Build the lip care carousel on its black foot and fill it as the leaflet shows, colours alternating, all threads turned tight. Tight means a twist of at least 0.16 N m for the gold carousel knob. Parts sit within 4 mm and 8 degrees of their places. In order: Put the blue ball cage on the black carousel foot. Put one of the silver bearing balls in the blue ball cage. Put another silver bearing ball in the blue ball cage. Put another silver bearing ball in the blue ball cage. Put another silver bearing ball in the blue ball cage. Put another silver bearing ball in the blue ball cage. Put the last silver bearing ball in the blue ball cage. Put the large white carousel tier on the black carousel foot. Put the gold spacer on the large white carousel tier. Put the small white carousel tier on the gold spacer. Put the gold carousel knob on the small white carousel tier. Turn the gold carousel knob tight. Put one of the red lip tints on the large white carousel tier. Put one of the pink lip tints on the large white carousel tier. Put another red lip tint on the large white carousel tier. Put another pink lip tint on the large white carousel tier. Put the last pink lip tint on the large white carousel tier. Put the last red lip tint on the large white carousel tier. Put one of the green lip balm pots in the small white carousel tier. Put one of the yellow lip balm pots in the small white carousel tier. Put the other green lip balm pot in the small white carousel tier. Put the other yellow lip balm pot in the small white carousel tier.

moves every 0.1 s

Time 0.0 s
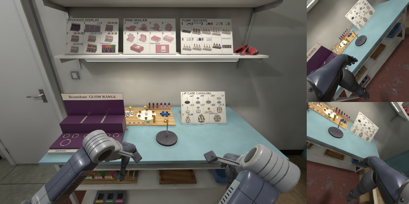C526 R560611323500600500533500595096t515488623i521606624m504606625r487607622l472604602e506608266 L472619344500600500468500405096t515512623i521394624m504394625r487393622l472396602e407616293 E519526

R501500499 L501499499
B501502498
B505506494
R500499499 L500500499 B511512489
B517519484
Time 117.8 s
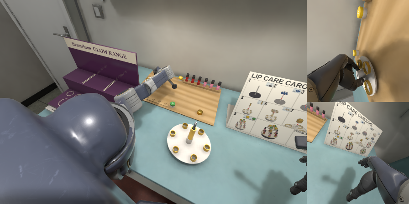C546 R601603277500600500578500563096t515488623i521606624m504606625r487607622l472604602e552619241 L498640444437571532455500411012t515473624i515436625m507457569r491460561l479461555e470596343 E551546

L501477491500512500500m500500497r500500497l500500498
L502476483500518500500e464508491
L504476475500523500500m500500497r500499497l500499498e459509486
L506477468500526500500e459510482
L507479463500527500500e461508480
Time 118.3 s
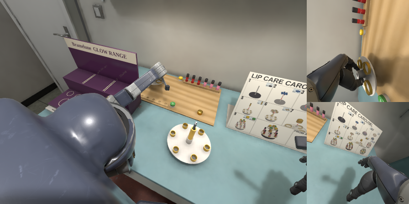C546 R602603277500600500578500563096t515488623i521606624m504606625r487607622l472604602e553619241 L501628433454571554424501435012t515473624i515436625m507457565r491459558l479460552e451601337 E551546

L508481460500527500500m500499498r499499499l500499499
L509483459500527500500
L510485458499527500500
L509485458499527500500m500499499r500499499l500499499
L509484458499528500500
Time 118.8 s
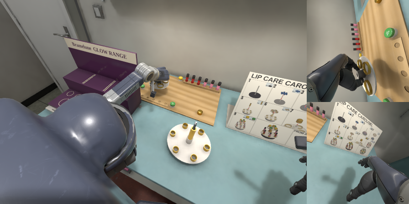C546 R602603277500600500578500563096t515488623i521606624m504606625r487607622l472604602e553619241 L507620412487570570402500481013t515473624i515436625m507455563r490458557l478458551e433602325 E551546

L509484458499528500500
L509485458499527500500
L509485458499527500500e484490492
L509485459499528500500
L509485459499528500500
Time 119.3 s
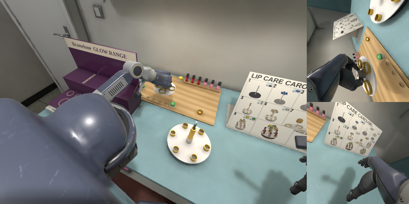C546 R602603277500600500578500563096t515488623i521606624m504606625r487607622l472604602e553619241 L513612389522571567405500532013t515473624i515436625m507455563r490458556l478458551e422597319 E551546

L510484460499528499500
L510484460499528500500
L510484460500527500500e501493507
L510485460500527500500e503492510
L510485461499528500500e506493513
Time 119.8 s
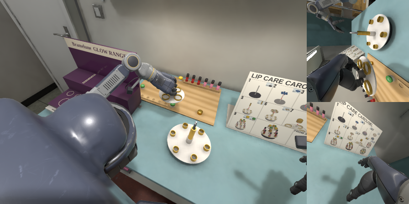C546 R602603277500600500578500563096t515488623i521606624m504606625r487607622l472604602e553619241 L520603367553571547434499575013t515473624i515436625m507455563r490458556l478458551e422595321 E551546

L510485461499528500500e510492516
L510484461499527500500e511491517
L511484461499527500500e514490520
L512485462499528500500e517489522
L513486462499528500500e521489523
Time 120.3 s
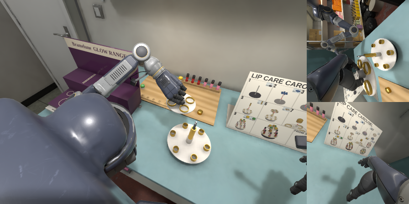C546 R602603277500600500578500563096t515488623i521606624m504606625r487607622l472604602e553619241 L526595345569571514480500598013t515473624i515436625m507455563r490458556l478458551e428590330 E551546

L513488463500527500500e523490522
L514491465500527500500e528491523
L515494468500526500500e531492522
L516499472500525500500e533493520
L515503478499521500500
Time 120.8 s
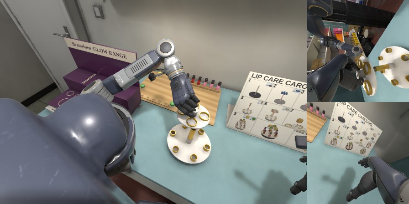C546 R602603277500600500578500563096t515488623i521606624m504606625r487607622l472604602e553619241 L534593327567571479529500596013t515473624i515436625m507455563r490458556l478458551e443585342 E551546

L512505485499515500500
L508504491500510500500
L504503495501505500500
hold
L500499498500500500500
hold
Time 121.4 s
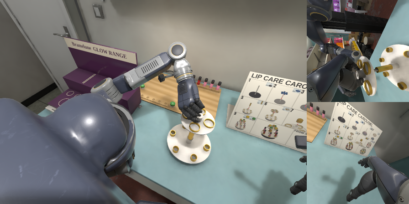C546 R601603277500600500578500563096t515488623i521606624m504606625r487607622l472604602e553619241 L537595323564571471541500591013t515473624i515436625m507455563r490458556l478458551e451585345 E551546

hold
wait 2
L499503498500498500500
L498506497500495500500
L498508497500496500500
L499509498500498500500e496503497
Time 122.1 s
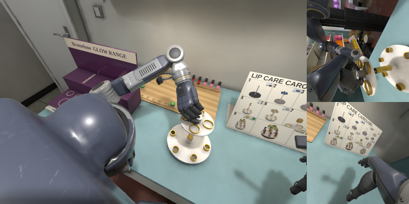C546 R602603277500600500578500563096t515488623i521606624m504606625r487607622l472604602e553619241 L537597323565571474537501593013t515473624i515436625m507455563r490458556l478458551e449588343 E551546

L500509499
L500510499
L500510499
L499510498
L499510498
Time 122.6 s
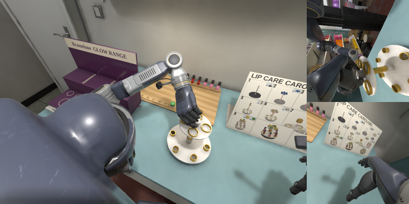C546 R602603277500600500578500563096t515488623i521606624m504606625r487607622l472604602e553619241 L537603323565571474536501593013t515473624i515436625m507455563r490458556l478458551e448591341 E551546

L500510499
L500510499
L500509499
hold
hold
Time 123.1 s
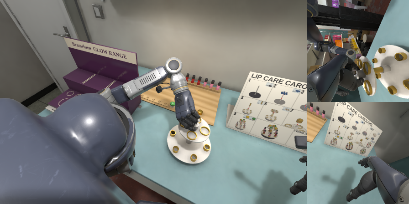C546 R602603277500600500578500563096t515488623i521606624m504606625r487607622l472604602e553619241 L537608323565571474536501593013t515473624i515436625m507455563r490458556l478458551e448594340 E551546

L500500498
hold
hold
Lt501486497i502514496r500499499
Lt500493499i501507499
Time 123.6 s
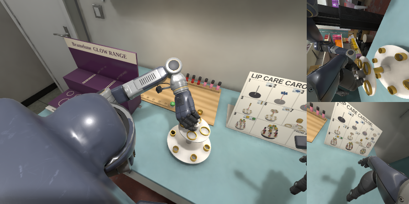C546 R602603277500600500578500563096t515488623i521606624m504606625r487607622l472604602e553619241 L537608323566571474536501593013t515473624i515436625m507455563r490458556l478458551e448594340 E551546

Lt500501500i500499500r500501500
L500498499t500501500i500498500r500501501
L500491499t500503500i500497500e500492504
L501482499500498501500t500503500i500497500
L503475502501491503500t500506500i500493500m500501504r500501502l500501501
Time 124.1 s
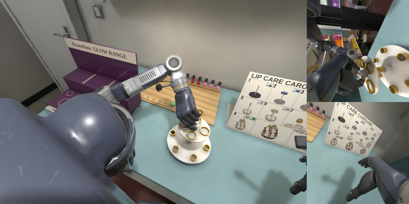C546 R602603277500600500578500563096t515488623i521606624m504606625r487607622l472604602e552619241 L537605323565572475535501594018t514476624i515433625m507455563r490458557l478458551e448591341 E551546

L506472507502484506500m500501506r500501506l501502505
L510478515502481508500t501503500i500495500l500501504e499477509
L514487521501481507500m499500506l501503504e502479508
L513495520501485505500m499500506r500500502l501502503e504485506
L510498514501490504500r500500502l501501503
